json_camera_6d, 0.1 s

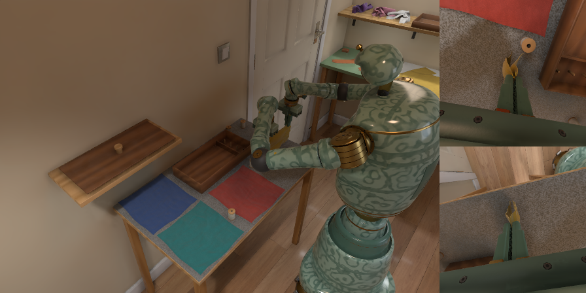R 343 -116 1669, 1 77 64, 74 43 -52, 2. L 208 -18 1556, 1 77 64, -74 -42 52, 2. Base. Camera 1106, -3 -78 -63
{"right": {"position": [0.343, -0.116, 1.669], "rotation": [0.669, -0.483, 0.565, 0.743, 0.425, -0.516], "gripper": 0.002}, "left": {"position": [0.208, -0.018, 1.556], "rotation": [-0.674, 0.476, -0.566, -0.739, -0.423, 0.524], "gripper": 0.002}, "base": [0.000, 0.000, 0.000]}

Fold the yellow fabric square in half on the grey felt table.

{"right": {"position": [0.350, -0.098, 1.676], "rotation": [0.662, -0.486, 0.570, 0.749, 0.454, -0.483], "gripper": 0.002}, "left": {"position": [0.215, 0.000, 1.563], "rotation": [-0.673, 0.474, -0.567, -0.739, -0.456, 0.496], "gripper": 0.000}, "base": [0.000, 0.000, 0.000]}
